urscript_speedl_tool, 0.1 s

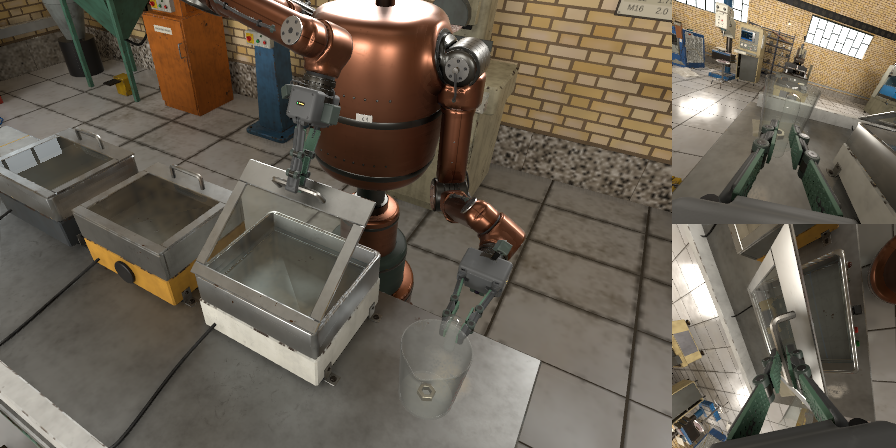R -77 499 770, -24 90 -37, 47 44 77, 11. L 228 686 553, -54 18 -82, -84 0 55, 21. Camera 1730, 0 62 79, 100 0 0

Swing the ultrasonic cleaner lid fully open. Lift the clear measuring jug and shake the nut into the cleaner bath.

speedl(in_tool([-0.003, -0.099, -0.017, -0.09, -0.01, 0.01]), a=5) # right
rq_move(195) # right
speedl(in_tool([0.137, 0.054, -0.035, -0.24, 0.10, -0.01]), a=5) # left
rq_move(254) # left
